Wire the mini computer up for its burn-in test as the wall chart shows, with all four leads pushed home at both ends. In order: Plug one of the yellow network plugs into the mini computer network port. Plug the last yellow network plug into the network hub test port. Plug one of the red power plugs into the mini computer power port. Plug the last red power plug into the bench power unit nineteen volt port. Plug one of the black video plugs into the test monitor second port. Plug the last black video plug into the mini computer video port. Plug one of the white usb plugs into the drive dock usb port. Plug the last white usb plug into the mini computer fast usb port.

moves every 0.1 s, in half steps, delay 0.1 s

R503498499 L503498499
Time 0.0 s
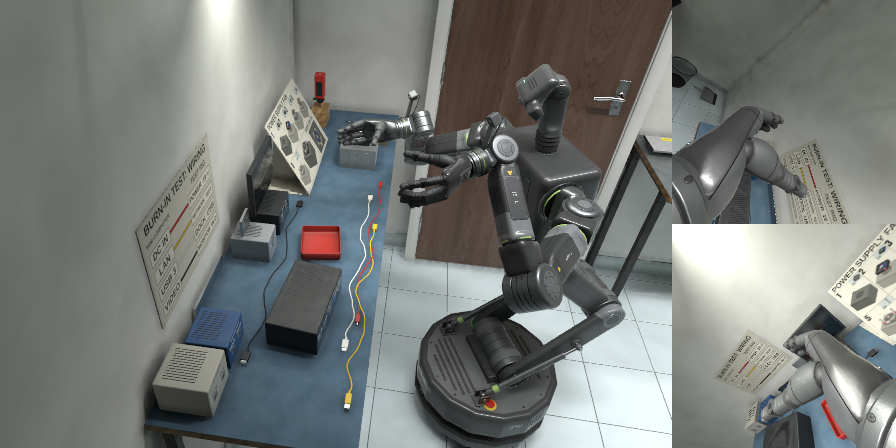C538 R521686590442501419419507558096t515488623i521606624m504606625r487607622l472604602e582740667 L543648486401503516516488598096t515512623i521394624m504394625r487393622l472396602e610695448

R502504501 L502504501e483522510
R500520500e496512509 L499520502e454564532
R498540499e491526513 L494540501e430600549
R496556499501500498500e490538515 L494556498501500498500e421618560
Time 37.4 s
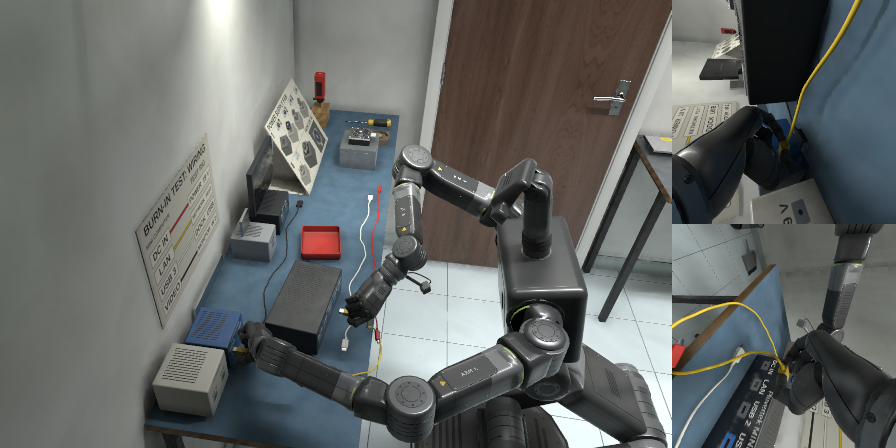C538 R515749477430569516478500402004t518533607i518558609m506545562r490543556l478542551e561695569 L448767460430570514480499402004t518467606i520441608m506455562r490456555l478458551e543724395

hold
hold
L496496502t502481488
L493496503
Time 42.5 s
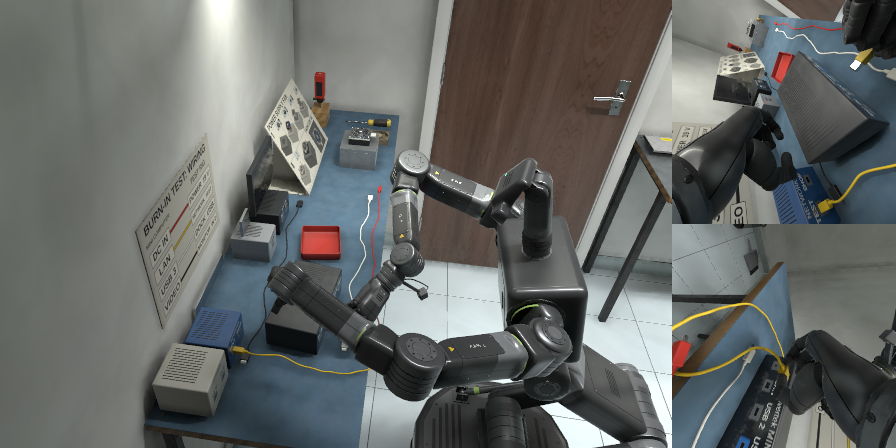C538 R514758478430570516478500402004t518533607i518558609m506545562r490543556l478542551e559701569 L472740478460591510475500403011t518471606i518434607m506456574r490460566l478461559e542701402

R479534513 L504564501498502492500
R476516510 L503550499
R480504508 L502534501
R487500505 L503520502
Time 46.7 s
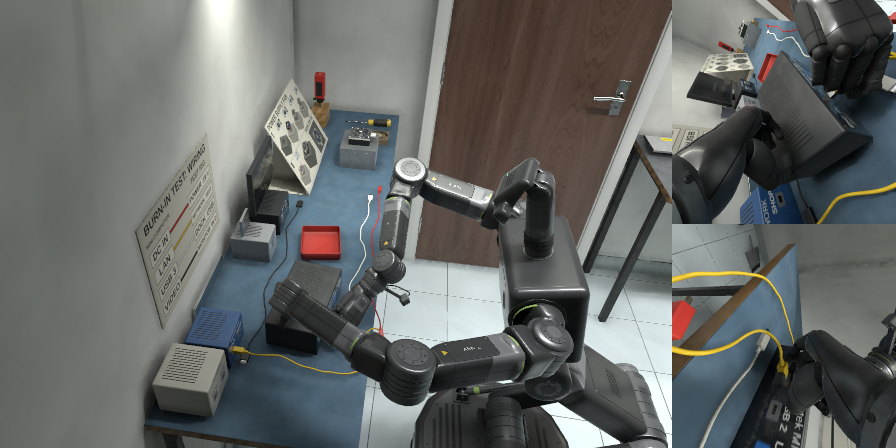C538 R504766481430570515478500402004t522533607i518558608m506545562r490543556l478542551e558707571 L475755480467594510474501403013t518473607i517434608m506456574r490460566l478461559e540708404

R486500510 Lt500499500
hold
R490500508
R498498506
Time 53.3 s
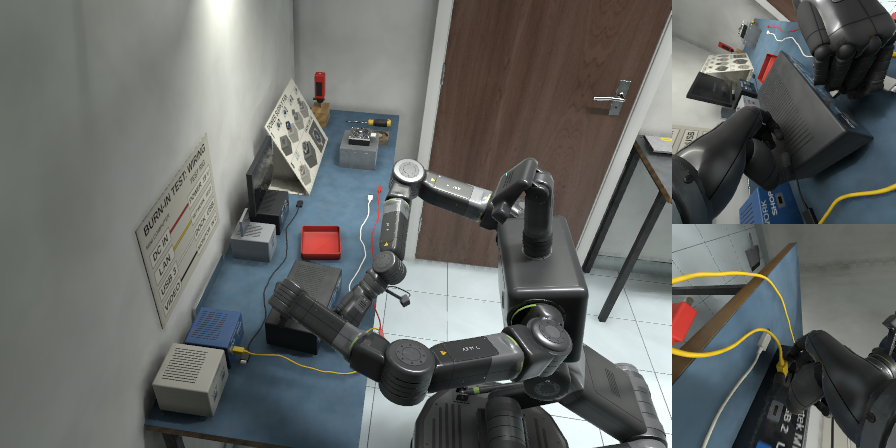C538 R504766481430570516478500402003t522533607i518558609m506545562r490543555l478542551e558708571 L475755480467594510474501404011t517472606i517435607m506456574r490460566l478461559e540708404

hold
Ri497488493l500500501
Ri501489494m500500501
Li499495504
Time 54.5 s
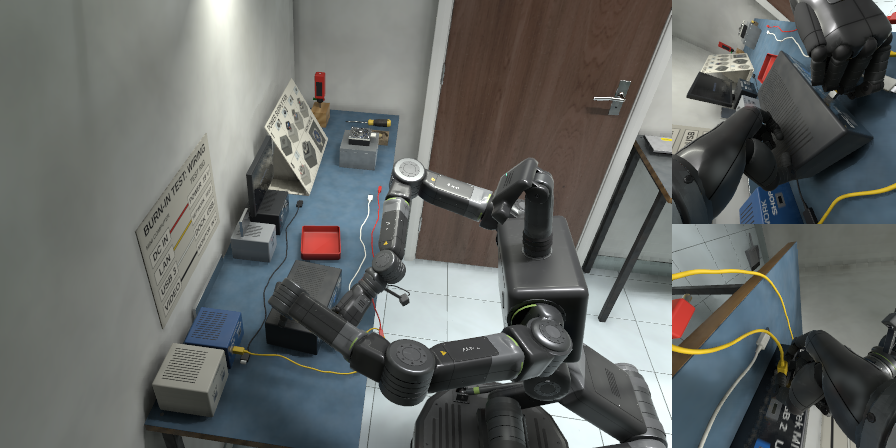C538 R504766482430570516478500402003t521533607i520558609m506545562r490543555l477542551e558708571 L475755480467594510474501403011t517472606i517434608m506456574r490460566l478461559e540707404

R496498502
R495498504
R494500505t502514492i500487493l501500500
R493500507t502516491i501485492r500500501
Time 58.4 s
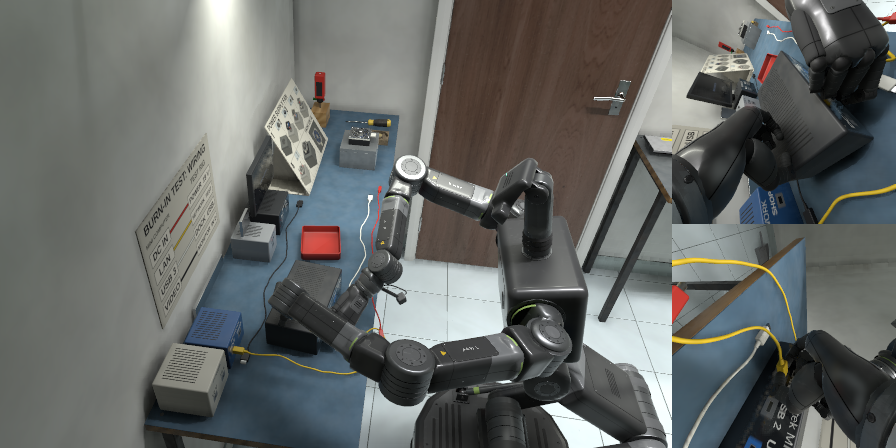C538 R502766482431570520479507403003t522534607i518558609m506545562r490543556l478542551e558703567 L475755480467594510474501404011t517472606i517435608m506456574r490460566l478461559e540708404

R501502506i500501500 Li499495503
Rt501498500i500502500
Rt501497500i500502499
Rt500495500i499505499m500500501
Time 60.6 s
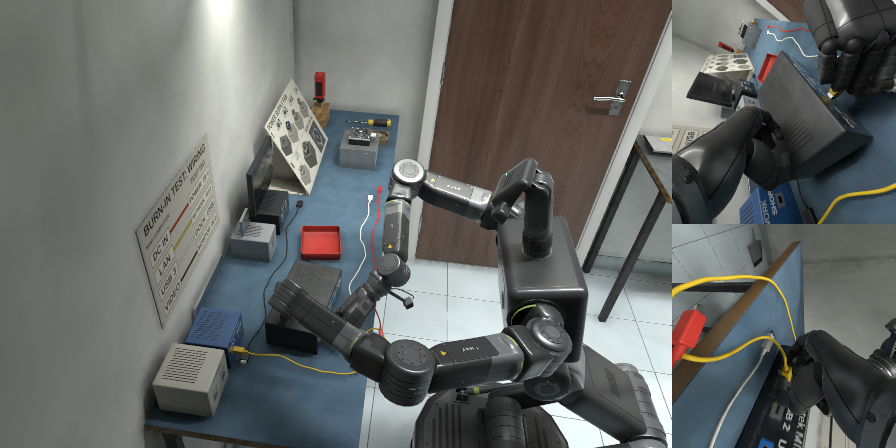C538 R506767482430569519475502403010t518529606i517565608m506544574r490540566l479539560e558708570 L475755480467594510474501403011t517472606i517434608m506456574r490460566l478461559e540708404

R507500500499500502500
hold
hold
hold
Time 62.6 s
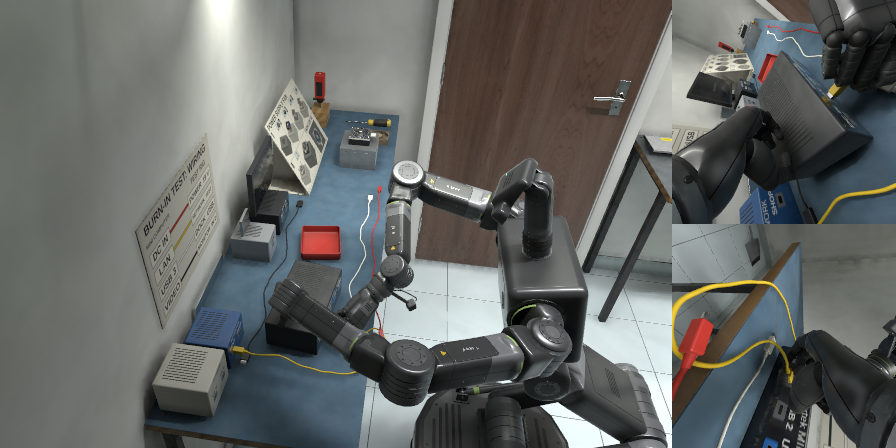C538 R508768482429568519474501403002t518535606i518561608m506544574r490540566l479539560e558709570 L475755480467594510474501403011t517472606i517434608m506456574r490460566l478461559e540708404

Rt500500499i500497499
Rt501508494i502489494m500500498r500500498l500500498
Rt502516489i504482490m500500497r500500497l501500497
Rt503520486i504480487m500500497r500500497
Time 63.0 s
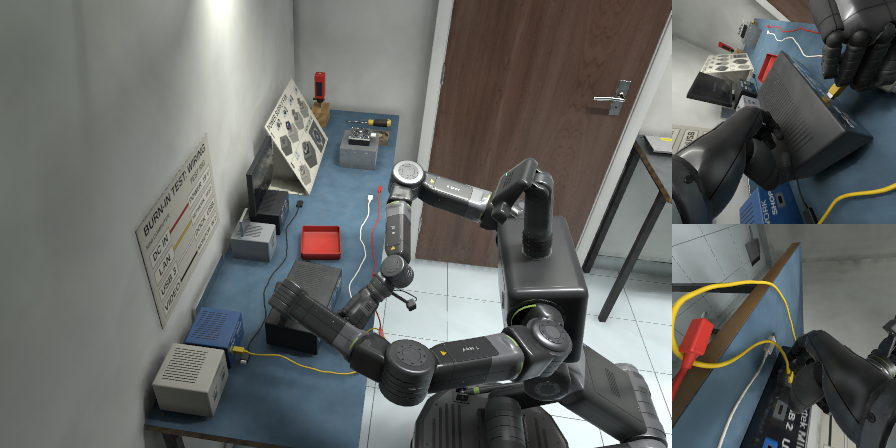C538 R508768482429568519474501403002t518535607i518561608m506544574r490540566l479539559e558709570 L475755480467594510474501403011t517472606i517434608m506456574r490460566l478461559e540708404

Rt503521486m500500497r500500497l501501497
Rm500500497r500500497
Rm500500497r500500497l500500498
Rm500500497r500500497l500500498
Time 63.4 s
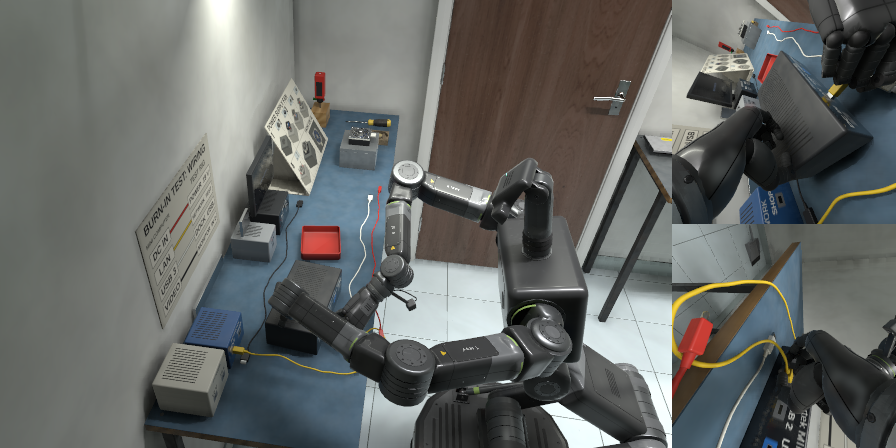C538 R508768482429568519474501403002t518535606i519561608m507544570r490540561l479540555e558709570 L475755480467594510474501403011t517472606i517434608m506456574r490460566l478461559e540708404

hold
Rm500500497r500501497l500501498
hold
Rm500500497l500501498
Rm500501498r499501499l500501499
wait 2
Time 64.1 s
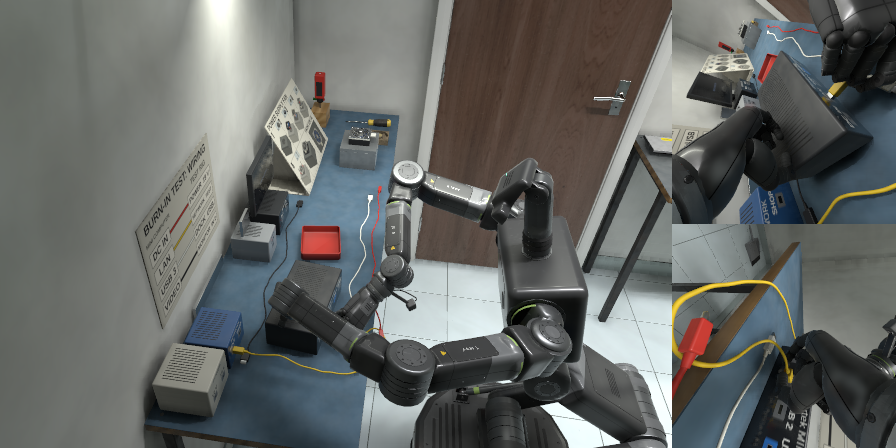C538 R508768482429568519474501403002t518535607i519561608m507545563r490541556l478541551e558709570 L475755480467594510474501403011t517472606i517434608m506456574r490460566l478461559e540708404

R500498500r500502499
R497496498497502501500
R494496498
R491496503
R489496505
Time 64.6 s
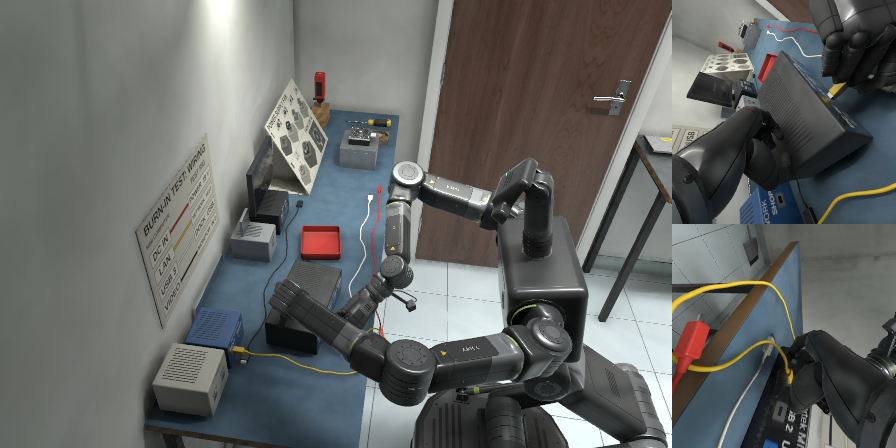C538 R507767481430568519473500404002t519535606i519561608m507545563r490543556l478541551e557710570 L475755480467594510474501403011t517472606i517434608m506456574r490460566l478461559e540708404

R487498508
R484498509
R482496509
R480496511
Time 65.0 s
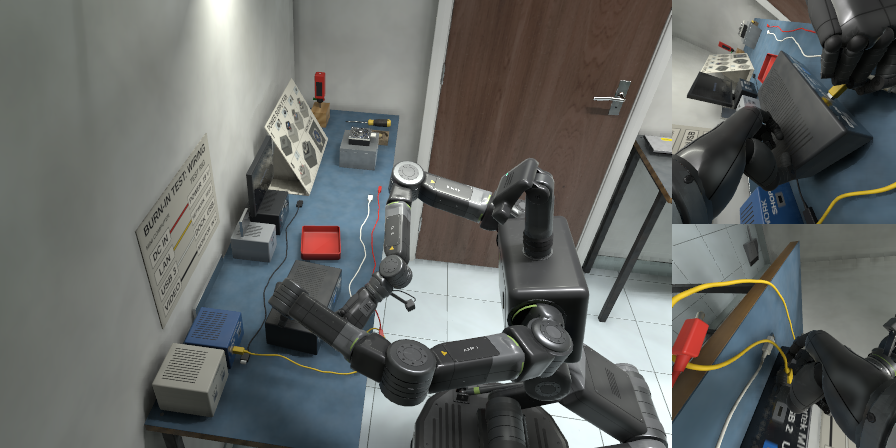C538 R507768481430569519474500403002t520535606i519561608m507545563r490543556l478541551e558710570 L475755480467594510474501403012t517472606i517434608m506456574r490460566l478461559e540708404

R479496513
Lt501500500
R483496510
Li499496503
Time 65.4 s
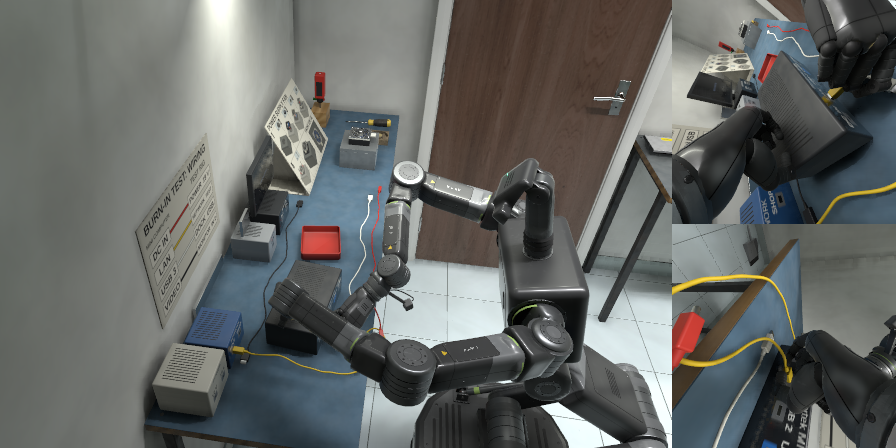C538 R505768481430569519474500403002t521535606i519561608m507545563r490543556l478541551e558710570 L475755480467594510474501403012t517472606i517434608m506456574r490460566l478461559e540708404

hold
hold
hold
hold
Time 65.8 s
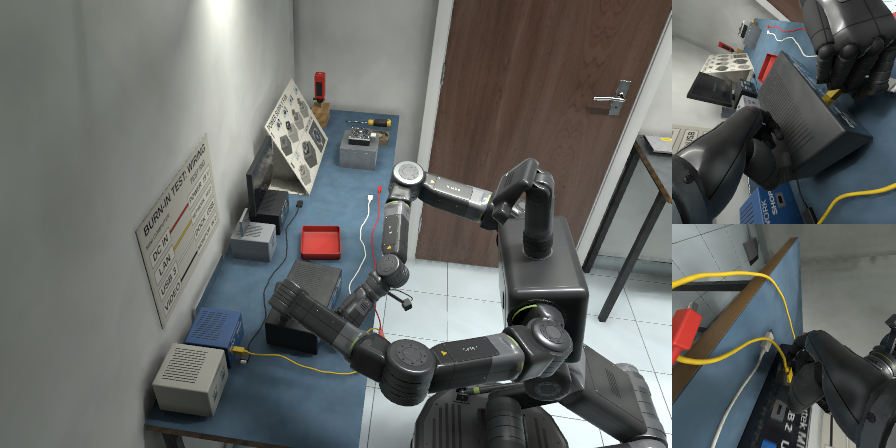C538 R505768482430569519474500403002t520535606i519560607m507545563r490543556l478541551e558710570 L475755480467594510474501403012t518472606i517434608m506456574r490460566l478461559e540708404

R497496505
R499496504
hold
R499496504500500500500
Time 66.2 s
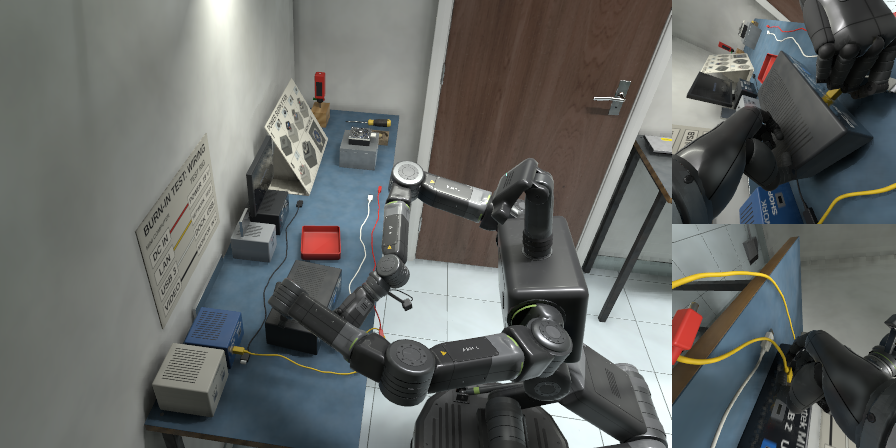C538 R505767482429568519474500404002t520535606i519561607m507545563r490543556l478541551e558710570 L475755480467594510474501404011t518472606i517434608m506456574r490460566l478461559e540708404

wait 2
R497498505t499516490i502484491
R494498505t500506497i501494497
Rt500499500i500501500 L502510501
Li500496503
Rt500497500i500502500
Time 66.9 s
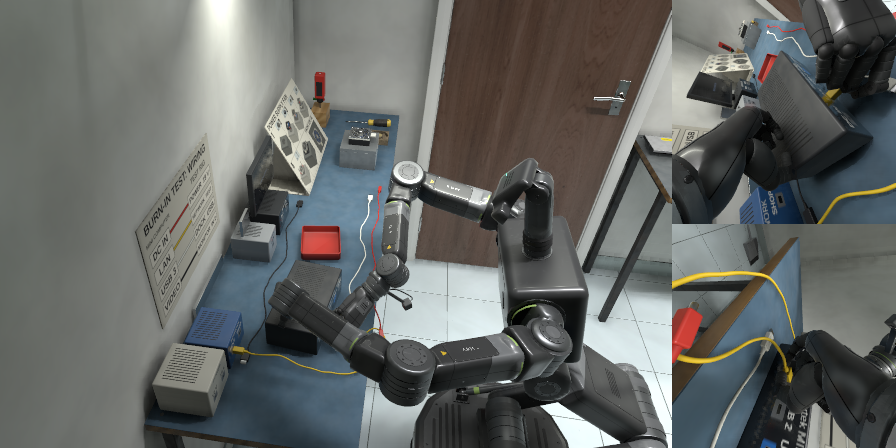C538 R505767482430569519474500403002t521535606i520561607m507545563r490543556l478541551e558710570 L475755480467594510474501403012t518472606i517434608m506456574r490460566l478461559e540708404

R498498503t500497500i500503500
R504498501t500495501i500504500 L502508501
R510496500t500497500e501490498 L502504501
R516496499t499497500i499501500m500499504r500499502l500499502e501492496 L502500501i499496503
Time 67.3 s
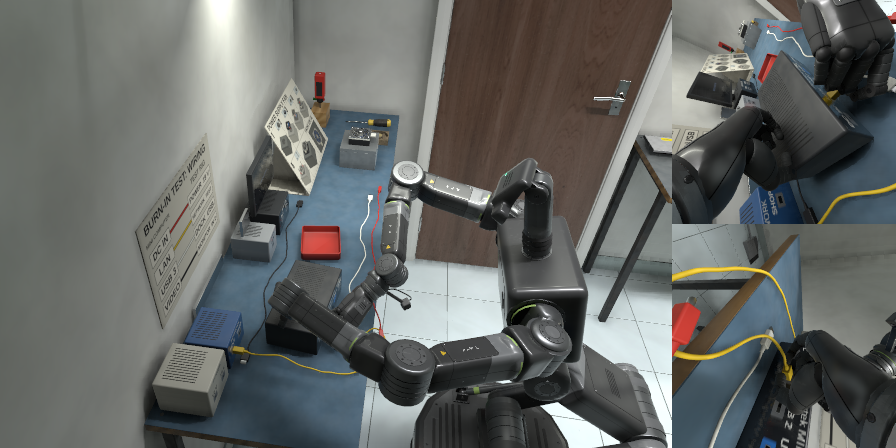C538 R504767482430568519474500404008t521531606i519565607m507545563r490543556l478541551e558710570 L475755480467594510474501403011t518472606i518434608m506456574r490460566l478461559e540708404

R519494496t498499500m500500506r500498506l500499503 L502496501
R521480495500504500500t498499500i499500500m500500506r500499504 L503488502
R517460500500508500500t498499500i499500500m500500506r500497504l501499505 L503478502499498502500
R520442524500516500500m500499505r500498504 L506464502499494504500i500501500
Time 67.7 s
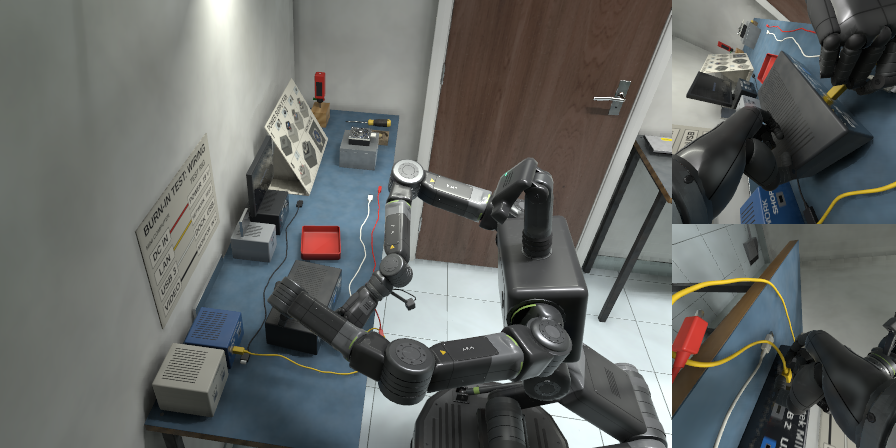C538 R507766482430568520473500404011t519529607i518566607m507544569r490541560l478540554e558708570 L475754480467594509474500403013t518472606i517431610m506456574r490460566l478461559e540707404

R525440551500524500500l501499504 L507454500499490504500i500503498
R528458582500528500500l500500502e529466546 L514458500498488506500
R529482602500526500500r500501502 L519466501498486506500i500502498
R527496613500526500500m500500501l500500501 L523476501498484506500
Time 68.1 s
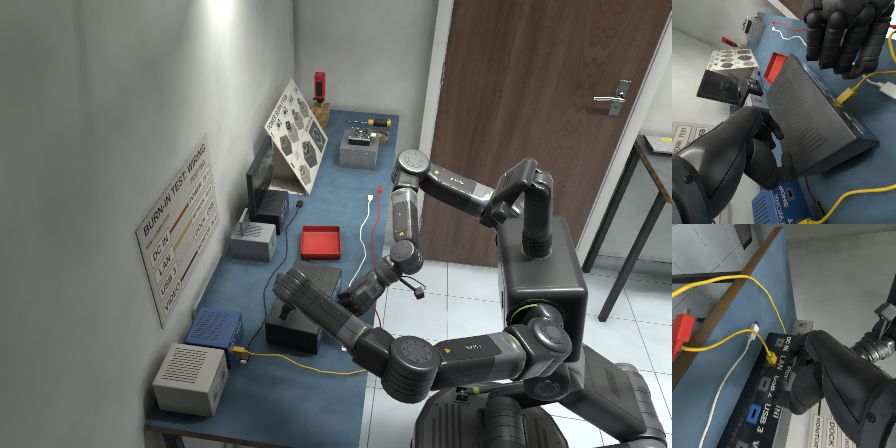C538 R512756490433568529460499408011t518528606i518566607m507543574r490539564l479539559e561701574 L476747480464593507479499402012t518472606i517433609m506456574r490460566l478461559e542702402

R526496615500526500500 L522480500498484506500
R527496613503526499500e551496571 L523484499497484508500e517466482
R527498613503526499500e556496570 L526486498497484508500e522462486
R525496612500526500500e562500569 L526484498499484509500
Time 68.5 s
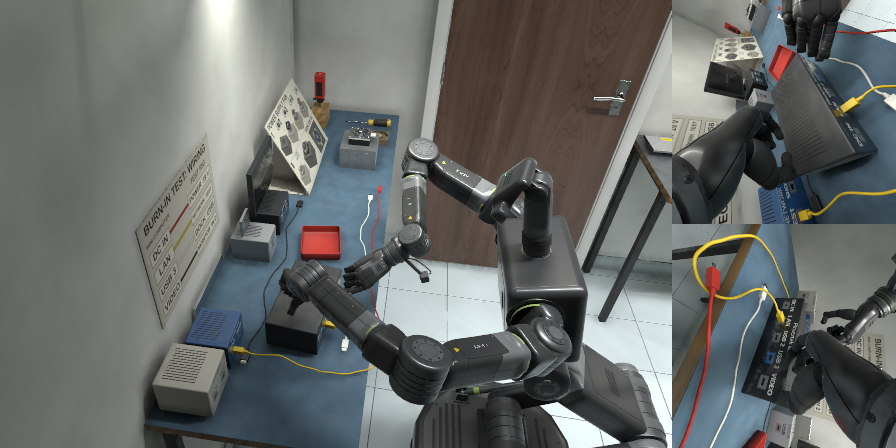C538 R517755514439568540444499417011t518528606i518566607m507543574r490540566l479539560e571701590 L480743479460591501490497401012t518472606i517434608m506456574r490460566l478461559e546696398

R525498612500526500500 L526486498500484507500
R525496612501526498500 L523486499498484506500
R525496612501526498500 L524486497498484506500
R526496615500528500500e583510559 L524486497497484508500
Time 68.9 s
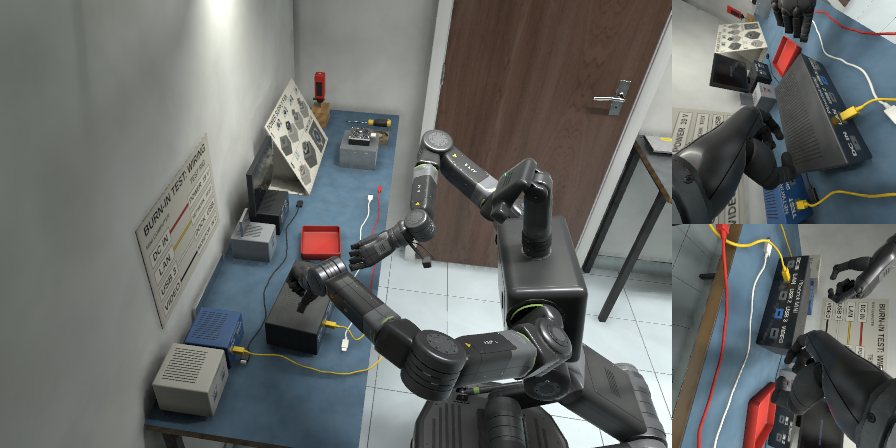C538 R522755536447568550431499428011t518528606i518566607m507543574r490540566l479539560e584702604 L484740479455589496502496400012t518471606i517434608m506456574r490460566l478461559e550689395

R525496612502526501500 L526486498499484509500
R525494612502526501500 L526486498500484507500
R525498612501526498500 L524488497498484506500
R525496612501526498500 L524486497498484506500
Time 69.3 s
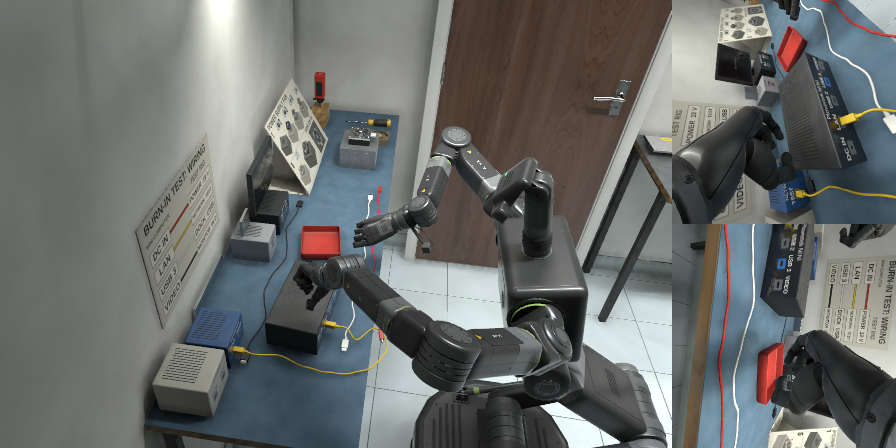C538 R528754559457568559419499441011t518528606i518566607m507543574r490540566l479539560e602705615 L488738478451587490513496401012t518472606i517434608m506456574r490460566l478461559e554682394

R525496612501526498500 L524486497497484508500
R525494612502526501500 L524486497497484508500e514480500
R526494610502526501500 L524486497498484506500e509488501
R524496613500526500500 L524486497500484507500e507492500
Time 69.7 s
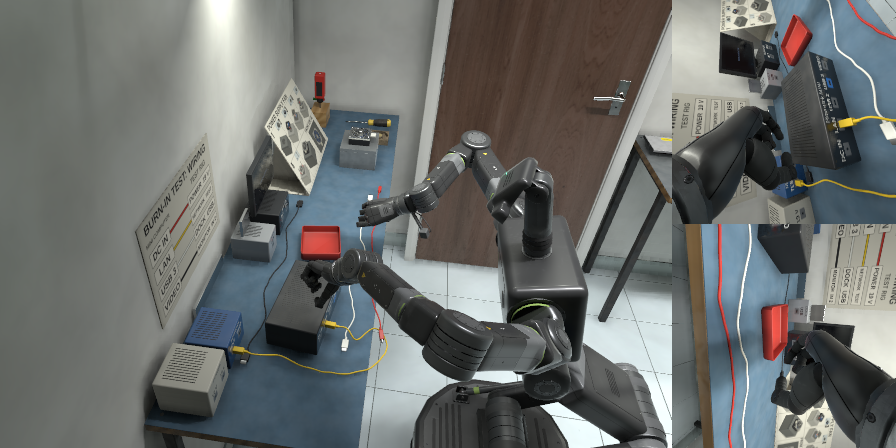C538 R533754582468568566410500457011t518528606i518566607m507543574r490540566l479539560e620712621 L493735478448584483524495403012t518472606i517434608m506456574r490460566l478461559e558676395

R525496612500526500500 L524486497499484509500e508488503
R524496611501526498500 L524488497498484506500e505490503
R525494609503526499500 L522486496498484506500e504492505
R524494611502524501500 L522486496498484506500e502494504
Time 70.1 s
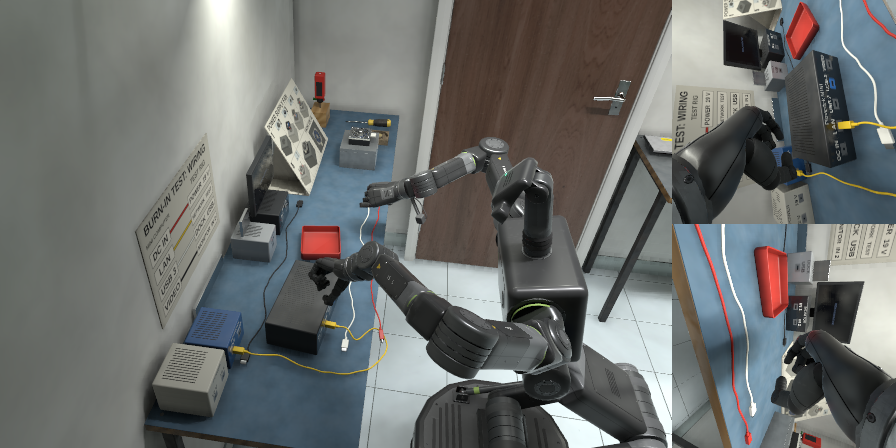C538 R538754603479569570404499471011t518528606i518566607m507543574r490540566l479539560e635718623 L497733477447581477534496406012t518472606i517434608m506456574r490460566l478461559e560674395

R525494612502526501500 L522486496497484508500e501494506
R525494612500526500500 L522486496497484508500e500494507
R525496612500526500500 L522486496499484509500e500494510
R525498612502526501500 L524486497500484507500
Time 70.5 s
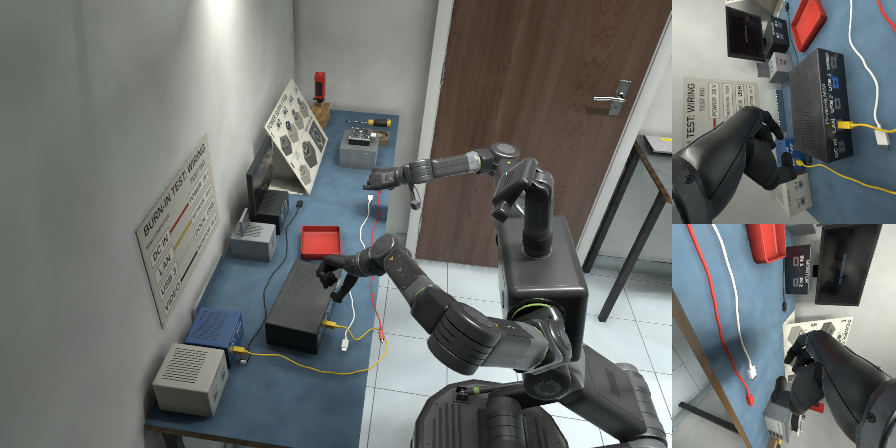C538 R543753628493569573400500491011t518528606i518566607m507543574r490540566l479539560e644723622 L501730476446578469546496411012t518472606i517434608m506456574r490460566l478461559e560673396

R523504608503528499500 L524486497498484506500
R519520586503528499500 L521488495498486506500
R512534561502528501500 L518488495498486506500
R506540531502524501500 L513492495499490504500
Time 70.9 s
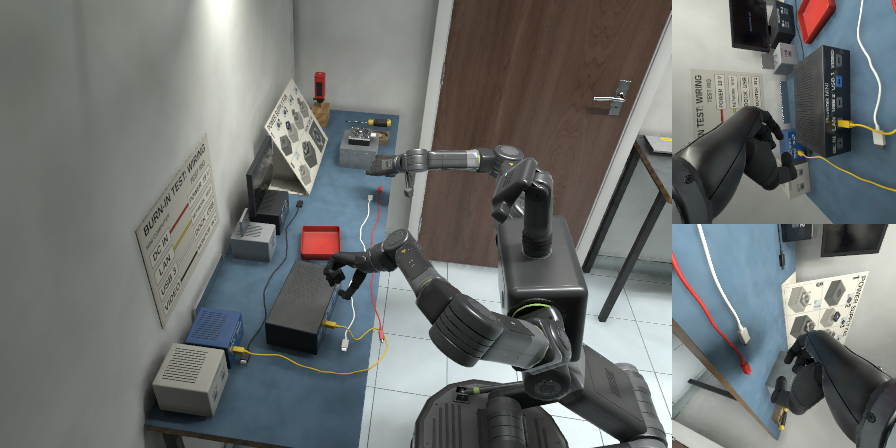C538 R548755650507568573400500510011t518528606i518566607m507543574r490540566l479539560e647724622 L506728476446575463555498416012t518472606i517434608m506456574r490460566l478461559e561671398

R502536508500516500500 L509494497499494504500
R499522497500508500500 L507496497499496502500
L504496498
hold
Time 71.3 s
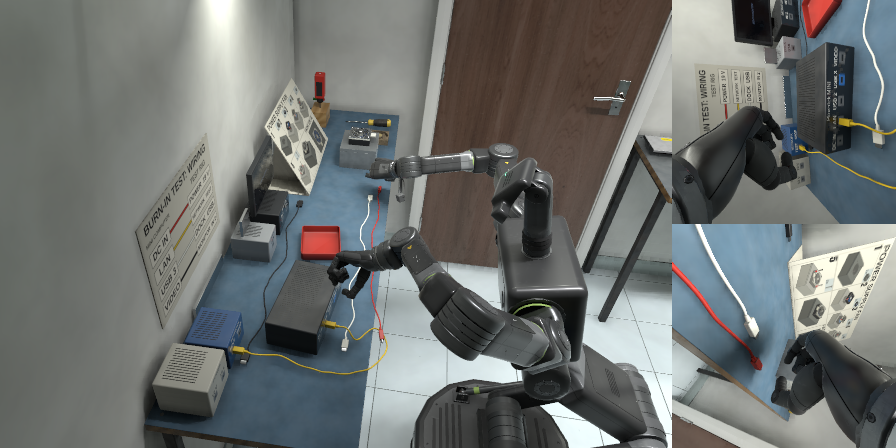C538 R549762654516568571402500522011t518528606i518566607m507543574r490540566l479539560e643723622 L507727475446574460559499420012t518472606i517434608m506456574r490460566l478461559e562669400

hold
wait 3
R502494494 L501500496
hold
hold
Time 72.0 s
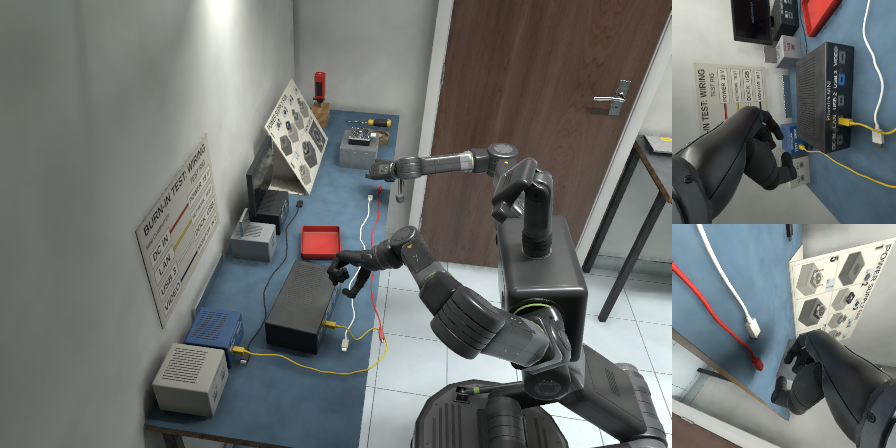C538 R549762653516568571402500522011t518528606i518566607m507543574r490540566l479539560e643723622 L507727475446574459560499420012t518472606i517434608m506456574r490460566l478461559e562669400

hold
R501508498t499498500i499502500
R501520498500498500500
R498534499500496500500i500502500
R498542499500496500500t500499500
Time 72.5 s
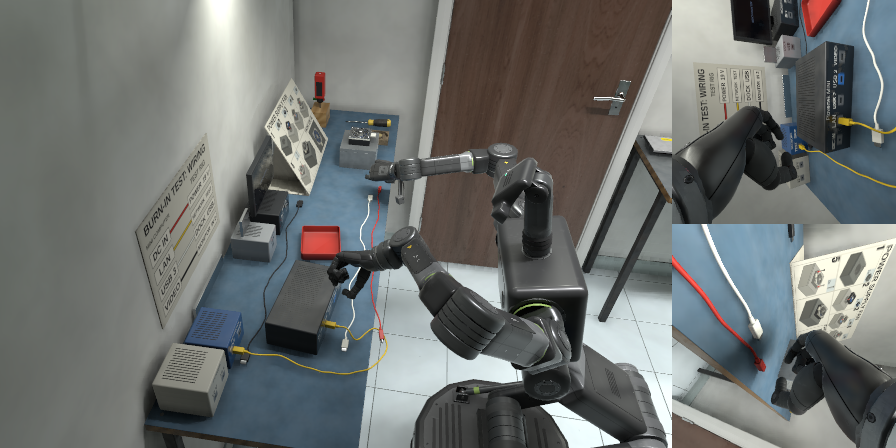C538 R549764653516568571402500521013t517527606i517567608m507543574r490540566l479539560e643723622 L507727475446574459560499420012t518472606i517434608m506456574r490460566l478461559e562669400

R498542499502496501500
R500536500500496500500
R500526500500496500500
R501516498
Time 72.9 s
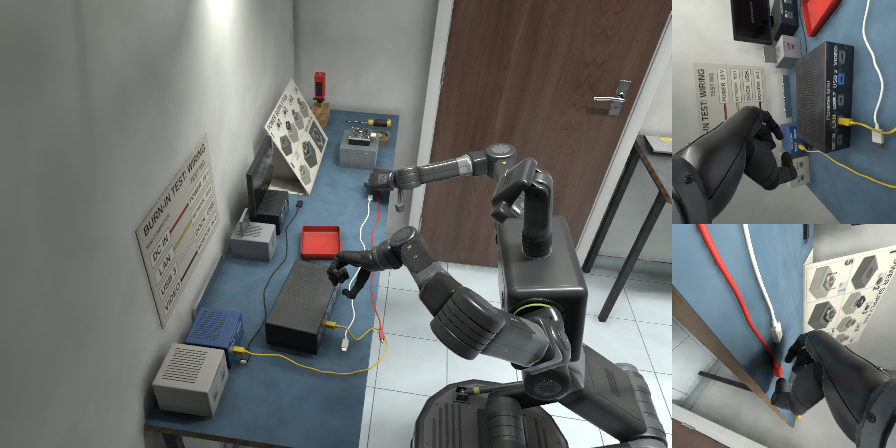C538 R548773654514568572402500519014t517526606i517568608m507543574r490540566l479539560e642723622 L507727475446574459560499420012t518472606i517434608m506456574r490460566l478461559e562669400

R502508497
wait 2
R501500498
hold
Rt501505500i500495500
hold
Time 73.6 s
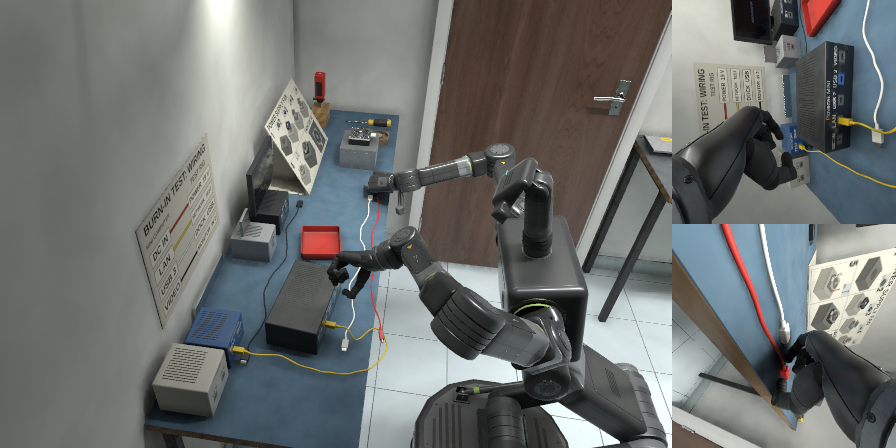C538 R548775654513568572402500518014t517526606i517568607m507543574r490540566l479539560e642723623 L507727475446574459560499420012t518472606i517434608m506456574r490460566l478461559e562669400

hold
Ri501495500
hold
Rt501502500i501495500
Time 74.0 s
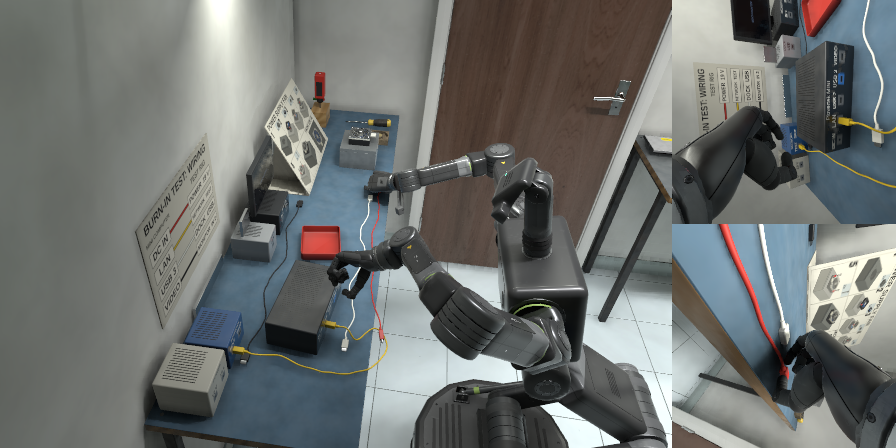C538 R548775654513568572402500518008t517531606i518564608m507543574r490540566l479539560e642723622 L507727475446574459560499420012t518472606i517434608m506456574r490460566l478461559e562669400

Rt500502500i500495500
Rt500503500i500495500
Rt500503500i500495500
Rt500503500i500495500
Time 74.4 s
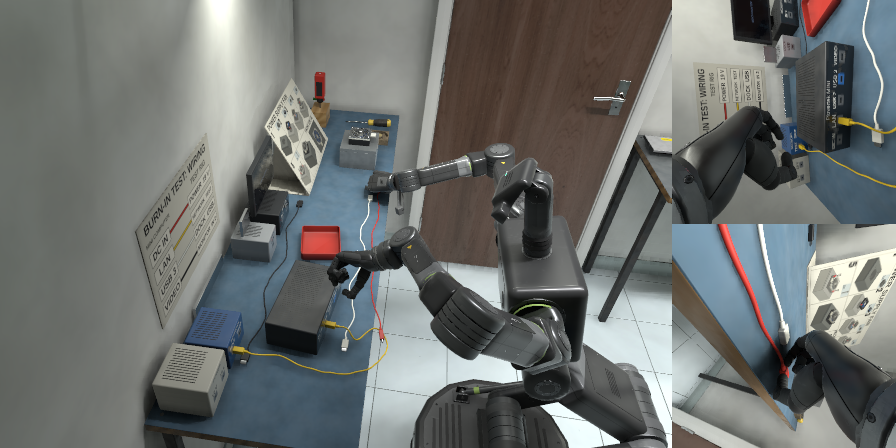C538 R548775654512568572402499518003t517533606i518559608m507543574r490540566l479539560e642723622 L507727475446574459560499420012t518472606i517434608m506456574r490460566l478461559e562669400

Rt501502498i501497498
Rt501510494i502490493m500500497r500500498l500500498
Rt503517489i504483488r500500497l501500497
Rt502520488i504481487m500500497r500500497
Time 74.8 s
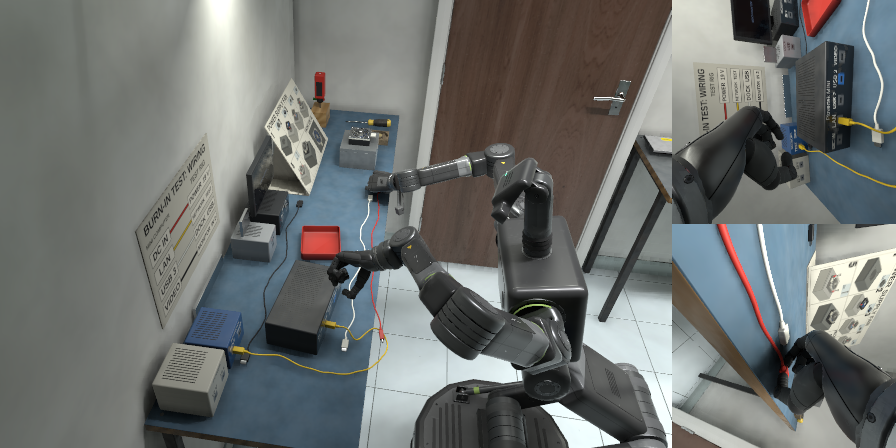C538 R548775654513568572402499518001t518534605i518558607m507543574r490540565l479539559e642723622 L507727475446574459560499420012t518472606i517434608m506456574r490460566l478461559e562669400

Rt503520488i505480487m500500497r500500497l501501497
R504500498m500500497r500500497 L502496497t499503500i500498500
R504496498m500500497r500500497l500500498 L502490497
R503488499t503520487m500500497r500500497l500500498 L503486499500496500500
